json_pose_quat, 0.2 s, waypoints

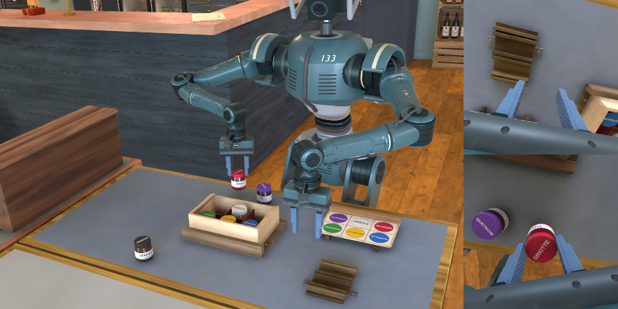R 312 -167 95, 0 0 -100, 58 -82 0, 46. L 548 249 134, 0 0 -100, 21 -98 0, 50. Base. Camera 1511 840 840, -70 -60 -40, -63 77 -5
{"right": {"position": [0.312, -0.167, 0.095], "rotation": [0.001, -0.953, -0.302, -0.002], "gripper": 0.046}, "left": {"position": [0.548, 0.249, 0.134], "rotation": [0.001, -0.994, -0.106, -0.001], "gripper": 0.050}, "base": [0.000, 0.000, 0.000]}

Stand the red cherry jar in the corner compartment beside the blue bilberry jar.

{"right": {"position": [0.330, -0.142, 0.139], "rotation": [0.001, -0.973, -0.230, -0.003], "gripper": 0.035}, "left": {"position": [0.548, 0.249, 0.133]}}
